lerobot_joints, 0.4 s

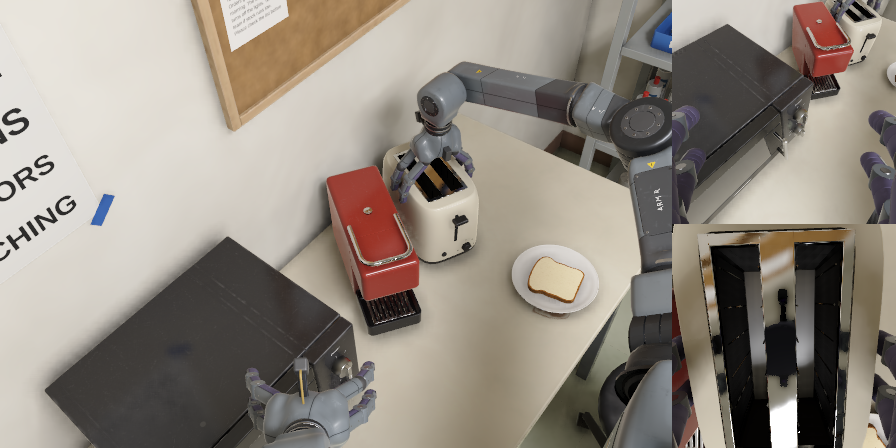R joints -41 109 17 63 -67 70 -69, 593 -693 179, 7 -6 -100, -67 -74 0, 151, tips 22 -90 173, 22 86 175, -22 86 174, -22 -89 172. L joints 45 35 -20 121 -105 90 -98, 542 1 416, 37 -64 -67, -89 -46 -5, 151, tips 22 88 176, 22 -88 176, -22 -88 176, -22 88 176. Torso joints 722. Camera 243 354 1301, 34 -56 -75, -90 -42 -9
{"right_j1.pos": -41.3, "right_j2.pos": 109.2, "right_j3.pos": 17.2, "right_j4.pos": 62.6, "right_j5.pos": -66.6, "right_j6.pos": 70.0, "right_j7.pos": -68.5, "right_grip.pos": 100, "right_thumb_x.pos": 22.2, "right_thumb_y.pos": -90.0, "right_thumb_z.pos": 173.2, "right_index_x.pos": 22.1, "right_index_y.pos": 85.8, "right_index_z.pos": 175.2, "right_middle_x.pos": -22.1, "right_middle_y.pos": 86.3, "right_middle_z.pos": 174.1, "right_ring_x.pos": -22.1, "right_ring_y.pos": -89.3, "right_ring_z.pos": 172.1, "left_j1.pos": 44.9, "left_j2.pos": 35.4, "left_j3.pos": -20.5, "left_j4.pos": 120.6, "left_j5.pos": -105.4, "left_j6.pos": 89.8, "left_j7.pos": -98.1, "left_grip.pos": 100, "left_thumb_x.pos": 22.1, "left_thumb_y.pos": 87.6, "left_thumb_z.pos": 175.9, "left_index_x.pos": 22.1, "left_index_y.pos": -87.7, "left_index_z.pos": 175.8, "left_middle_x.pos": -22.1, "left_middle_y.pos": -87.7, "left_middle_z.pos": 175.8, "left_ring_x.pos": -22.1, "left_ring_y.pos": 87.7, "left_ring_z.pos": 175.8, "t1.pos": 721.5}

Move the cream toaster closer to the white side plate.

{"right_j1.pos": -23.7, "right_j2.pos": 100.9, "right_j3.pos": 10.9, "right_j4.pos": 73.1, "right_j5.pos": -79.0, "right_j6.pos": 75.7, "right_j7.pos": -59.0, "right_grip.pos": 94, "right_thumb_x.pos": 21.9, "right_thumb_y.pos": -64.7, "right_thumb_z.pos": 179.7, "right_index_x.pos": 22.1, "right_index_y.pos": 44.6, "right_index_z.pos": 182.3, "right_middle_x.pos": -22.1, "right_middle_y.pos": 48.3, "right_middle_z.pos": 181.5, "right_ring_x.pos": -22.1, "right_ring_y.pos": -52.3, "right_ring_z.pos": 180.2, "left_j1.pos": 44.5, "left_j2.pos": 35.7, "left_j3.pos": -20.1, "left_j4.pos": 121.0, "left_j5.pos": -105.3, "left_j6.pos": 89.7, "left_j7.pos": -98.2, "left_grip.pos": 100, "left_thumb_x.pos": 22.1, "left_thumb_y.pos": 87.6, "left_thumb_z.pos": 175.9, "left_index_x.pos": 22.1, "left_index_y.pos": -87.7, "left_index_z.pos": 175.8, "left_middle_x.pos": -22.1, "left_middle_y.pos": -87.7, "left_middle_z.pos": 175.8, "left_ring_x.pos": -22.1, "left_ring_y.pos": 87.7, "left_ring_z.pos": 175.8, "t1.pos": 722.1}
